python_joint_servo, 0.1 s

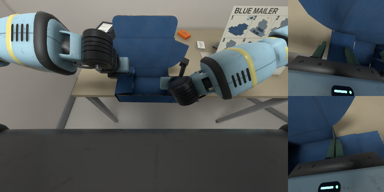R joints 138 26 -129 130 -149 76 123, 508 -123 55, 76 0 -65, 0 -100 0, 2. L joints 127 35 -97 122 -116 82 89, 502 108 104, 46 -2 -89, -3 -100 1, 60. Torso joints 345. Base. Head 0 62. Camera 196 1 447, 47 0 -88, 0 -100 0
right.servo_j([2.402, 0.454, -2.260, 2.273, -2.605, 1.333, 2.153])
right.gripper.move(0.002)
left.servo_j([2.209, 0.604, -1.697, 2.133, -2.023, 1.434, 1.554])
left.gripper.move(0.060)
torso.move(0.345)
base.move(0.000, 0.000, 0.000)
head.move(0.000, 1.082)

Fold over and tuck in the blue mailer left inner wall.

right.servo_j([2.367, 0.446, -2.287, 2.251, -2.665, 1.341, 2.173])
right.gripper.move(0.000)
left.servo_j([2.181, 0.605, -1.715, 2.114, -2.069, 1.415, 1.548])
head.move(-0.001, 1.081)
